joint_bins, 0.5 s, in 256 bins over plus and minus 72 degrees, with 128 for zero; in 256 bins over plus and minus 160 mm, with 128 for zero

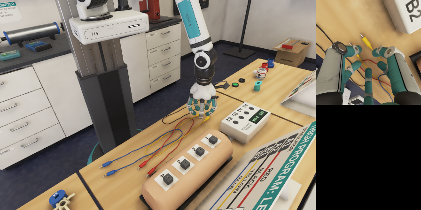R joints -27 61 96 3 23 104, 524 249 58, 0 2 -100, 18 -98 -2, 50, tips 0 -37 147, 26 -8 147, 18 25 147, -18 25 147, -26 -8 147. Torso joints 861. Base. Camera 1012 -244 581, -71 40 -58, 52 85 -6

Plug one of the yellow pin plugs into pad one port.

124 136 117 120 131 139 80 128 128 128 128 128 128 128 128 128 128 128 128 128 128 128 128 128 128 128
